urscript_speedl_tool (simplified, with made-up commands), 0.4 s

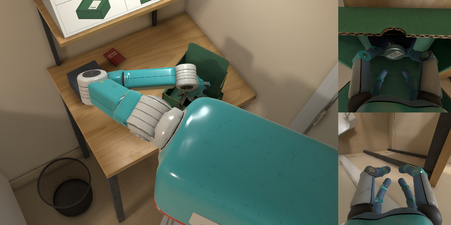R 426 1249 543, -45 67 59, 28 -52 81, 28, tips 0 -21 123, 21 0 123, 0 21 123, -21 0 123. L 166 1117 737, 26 90 34, -92 34 -19, 59, tips 0 38 124, 39 0 124, 0 -34 123, -35 0 123. Base. Camera 2031, 5 87 50, 100 -6 0

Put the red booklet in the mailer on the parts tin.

right: speedl(in_tool([0.000, 0.000, 0.000, 0.00, 0.00, 0.00]), a=5)
right: rq_move(198)
right: set_thumb([0.000, 0.000, 0.000])
right: set_index([0.000, 0.000, 0.000])
right: set_middle([0.000, 0.000, 0.000])
right: set_ring([0.000, 0.000, 0.000])
left: speedl(in_tool([-0.004, -0.003, -0.081, -0.19, 0.41, -0.05]), a=5)
left: rq_move(63)
left: set_thumb([0.000, 0.047, -0.002])
left: set_index([0.048, 0.000, -0.002])
left: set_middle([0.000, -0.052, 0.000])
left: set_ring([-0.052, 0.000, 0.000])
set_base([0.000, 0.000, 0.000])
